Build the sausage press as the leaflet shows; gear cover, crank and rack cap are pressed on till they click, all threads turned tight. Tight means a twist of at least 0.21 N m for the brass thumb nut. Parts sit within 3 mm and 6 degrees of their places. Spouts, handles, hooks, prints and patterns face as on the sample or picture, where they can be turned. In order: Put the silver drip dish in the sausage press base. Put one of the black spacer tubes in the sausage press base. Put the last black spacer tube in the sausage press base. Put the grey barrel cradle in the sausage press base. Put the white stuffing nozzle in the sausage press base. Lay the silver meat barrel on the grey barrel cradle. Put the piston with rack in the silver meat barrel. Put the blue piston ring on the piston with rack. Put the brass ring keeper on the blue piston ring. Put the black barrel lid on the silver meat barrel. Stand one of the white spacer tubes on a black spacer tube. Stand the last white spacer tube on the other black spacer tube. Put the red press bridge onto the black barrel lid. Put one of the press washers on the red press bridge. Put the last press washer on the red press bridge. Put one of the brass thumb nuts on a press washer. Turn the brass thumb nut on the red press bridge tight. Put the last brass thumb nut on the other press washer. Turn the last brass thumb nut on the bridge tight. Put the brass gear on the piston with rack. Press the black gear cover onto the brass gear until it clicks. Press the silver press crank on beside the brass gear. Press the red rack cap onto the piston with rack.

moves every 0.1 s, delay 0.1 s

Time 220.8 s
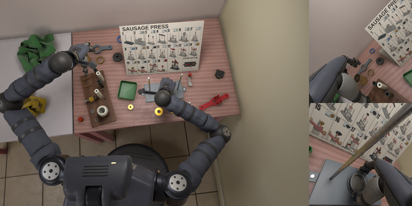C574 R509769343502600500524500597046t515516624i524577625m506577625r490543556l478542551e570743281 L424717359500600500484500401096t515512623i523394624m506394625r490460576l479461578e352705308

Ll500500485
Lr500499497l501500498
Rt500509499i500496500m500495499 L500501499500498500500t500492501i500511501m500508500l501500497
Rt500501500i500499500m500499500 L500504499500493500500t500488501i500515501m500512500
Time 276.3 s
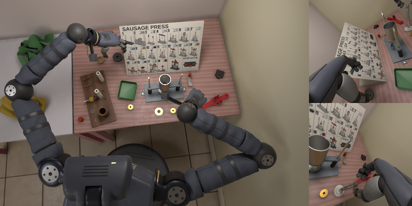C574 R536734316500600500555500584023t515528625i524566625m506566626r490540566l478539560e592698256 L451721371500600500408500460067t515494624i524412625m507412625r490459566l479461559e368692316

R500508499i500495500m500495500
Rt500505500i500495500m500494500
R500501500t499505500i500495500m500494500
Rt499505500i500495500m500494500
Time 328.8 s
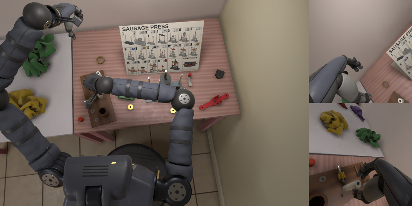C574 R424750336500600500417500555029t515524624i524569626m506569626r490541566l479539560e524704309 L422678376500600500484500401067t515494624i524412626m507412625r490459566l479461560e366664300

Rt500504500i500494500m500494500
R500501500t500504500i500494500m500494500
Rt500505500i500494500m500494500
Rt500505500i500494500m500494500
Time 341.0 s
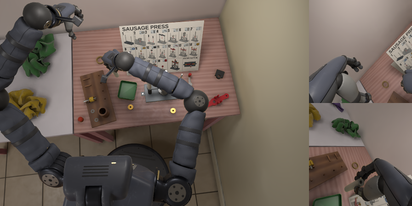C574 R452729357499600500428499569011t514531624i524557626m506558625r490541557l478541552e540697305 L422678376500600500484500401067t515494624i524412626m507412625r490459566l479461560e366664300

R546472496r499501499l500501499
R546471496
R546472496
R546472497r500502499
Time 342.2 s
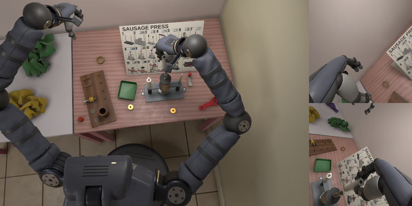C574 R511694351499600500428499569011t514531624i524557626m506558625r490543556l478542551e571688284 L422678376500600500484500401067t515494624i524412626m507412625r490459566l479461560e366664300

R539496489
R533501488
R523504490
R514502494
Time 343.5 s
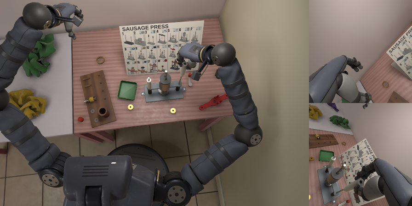C574 R527699345496600500428497569011t514531624i524557626m506558625r490543556l478542551e581695274 L422678376500600500484500401067t515494624i524412626m507412625r490459566l479461560e366664300

R499509500e503503497
R500516499m500495498e505506495
R500525500
R500532500
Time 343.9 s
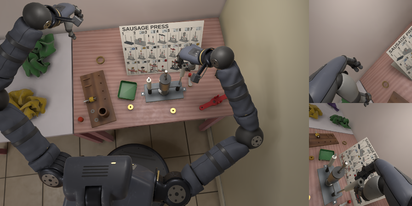C574 R527703345496600500428497569011t514531624i524557626m506558625r490543556l478542551e583697273 L422678376500600500484500401067t515494624i524412626m507412625r490459566l479461560e366664300

R500538500
R500540500
R500538500
R500531499
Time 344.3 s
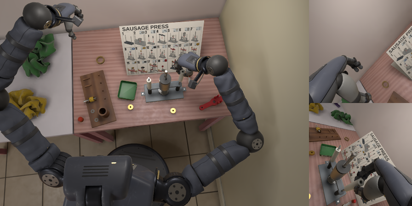C574 R527719345496600500428497569011t514531624i524557626m506558625r490543556l478542551e586704270 L422678376500600500484500401067t515494624i524412626m507412625r490459566l479461560e366664300

R500523499e504507494
R500514500e502503497
R500509500e501501498
Re500501500
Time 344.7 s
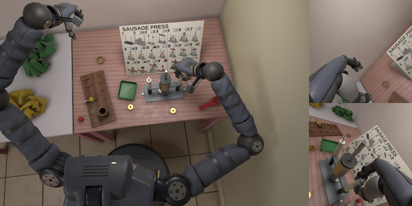C574 R527729345496600500428497569011t514531624i524557626m506558625r490543556l478542551e588708267 L422678376500600500484500401067t515494624i524412626m507412625r490459566l479461560e366664300

hold
hold
hold
Rt502512497i498492498m500496499
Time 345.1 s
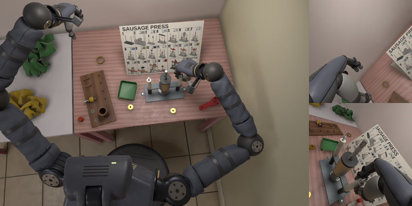C574 R527730345496600500428497569011t514531624i524557626m506558625r490543556l478542551e588709267 L422678376500600500484500401067t515494624i524412626m507412625r490459566l479461560e366664300

Rt501504499i499497499m500499499
Rt500499500i500501500m500501500
Rt500498500i500502500m500502500
Rt500497500i500503500m500503500
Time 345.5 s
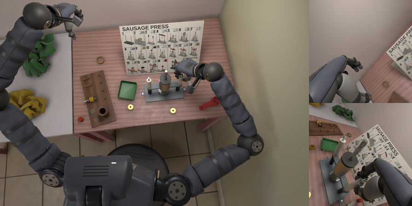C574 R527730345496600500428497569015t514529625i524559626m506559625r490543556l478542551e588709267 L422678376500600500484500401067t515494624i524412626m507412625r490459566l479461560e366664300

Rt500496500i500504500m500504500
Rt501491500i499513499m500511500r500498504l501498502
Rt501495500i500511499l501497503
Ri500507499r500498507l500498505
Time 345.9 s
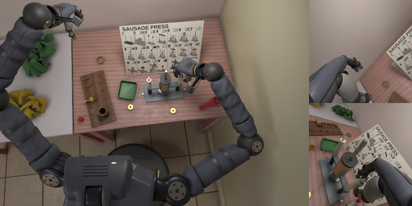C574 R527730345496600500428497569029t515523625i524567626m506567625r490542558l478541552e588709267 L422678376500600500484500401067t515494624i524412626m507412625r490459566l479461560e366664300

Rm500502500
Rt500501500r500500504l500500502
Rr500500502l501500502
Rr500500502
Rr500500502
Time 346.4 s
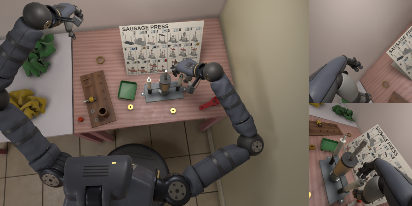C574 R527730345496600500428497569033t515523625i524571625m506571625r490540565l479539558e588709267 L422678376500600500484500401067t515494624i524412626m507412625r490459566l479461560e366664300

R500499500l500500502
R500492500
R500483499500501500500
R500474496500505500500
R500467491500510499500
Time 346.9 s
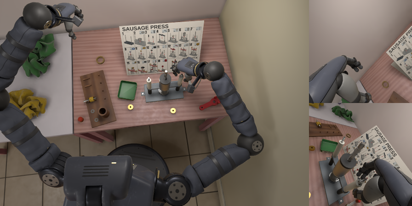C574 R527727345496600500428497569033t515523625i524571625m506571625r490541566l478539559e587707268 L422678376500600500484500401067t515494624i524412626m507412625r490459566l479461560e366664300

R500463483500516498500
R501463476500520498500
R503468467500518499500e507481481
R506475460499513499500
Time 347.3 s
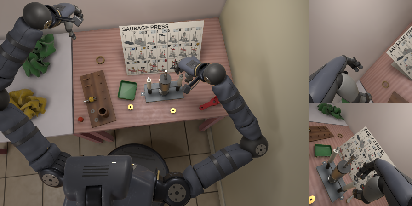C574 R527710337498600501447498585033t515523625i524571625m506571625r490541566l478539559e589699263 L422678376500600500484500401067t515494624i524412626m507412625r490459566l479461560e366664300

R509480455499510499500
R510482453500509499500
R509484458500508499500
R507487465499506500500
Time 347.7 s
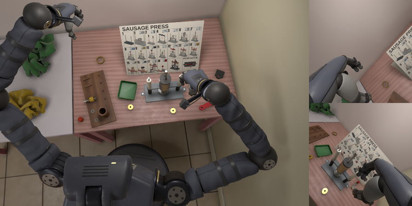C574 R530703320499600501460499591033t515523625i524571625m506571625r490541566l478539559e592697253 L422678376500600500484500401067t515494624i524412626m507412625r490459566l479461560e366664300

R504491475499504500500
R503494484
R501497493499501500500
hold
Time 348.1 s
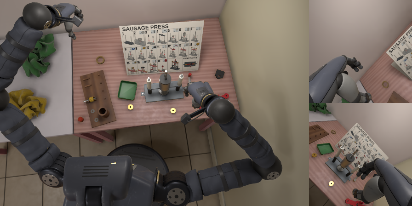C574 R532698308499600501466499594033t515523625i524571625m506571625r490541566l478539559e594696247 L422678376500600500484500401067t515494624i524412626m507412625r490459566l479461560e366664300

hold
hold
B499500504
B496500515
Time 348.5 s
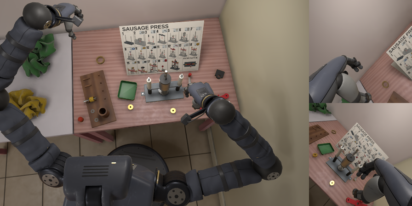C574 R532698308499600500466500594033t515523625i524571625m506571625r490541566l478539559e594696247 L422678376500600500484500401067t515494624i524412626m507412625r490459566l479461560e366664300

B492500531
L497499499 B489500547
B486499560
R498499500 L497500499 B483499568
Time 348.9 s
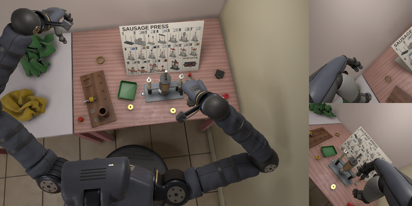C574 R523698312499600500457500590033t515523625i524571625m506571625r490541566l478539559e589696260 L405678368500600500494500400067t515494624i524412626m507412625r490459566l479461560e356664283

L499500499500499500500 B482499571
B483499570
L501499499 B484499566
B486499557
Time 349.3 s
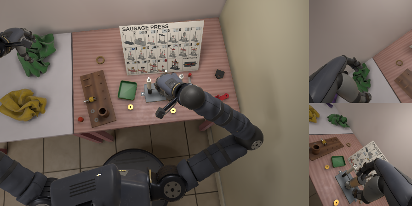C574 R503698316499600500441500581033t515523625i524571625m506571625r490541566l478539559e580696275 L378678349500600500514500401067t515494624i524412626m507412625r490459566l479461560e346664261

B489499544
L502500501 B493500529
R502501501 B496500512
R503501501500500500500 L503500503500501500500 B499500497
